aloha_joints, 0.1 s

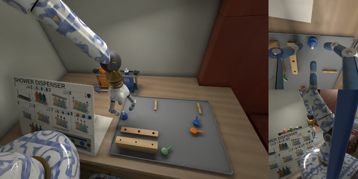R joints -6 40 -34 120 43 32 -34, 421 -154 83, 0 0 -100, 90 -43 0, 59, tips 0 -37 147, 32 19 147, -32 19 147. Torso joints 574. Base. Camera 77 -324 538, 71 21 -68, 20 -98 -9
[-0.100, 0.697, -0.600, 2.100, 0.743, 0.561, -0.595, 0.41, 0.000, -0.037, 0.147, 0.032, 0.019, 0.147, -0.032, 0.019, 0.147, 0.574, 0.000, 0.000, 0.000]

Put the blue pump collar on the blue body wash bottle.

[-0.058, 0.732, -0.549, 2.101, 0.783, 0.519, -0.633, 0.32, 0.000, -0.030, 0.145, 0.022, 0.013, 0.144, -0.022, 0.013, 0.144, 0.574, 0.000, 0.000, 0.000]
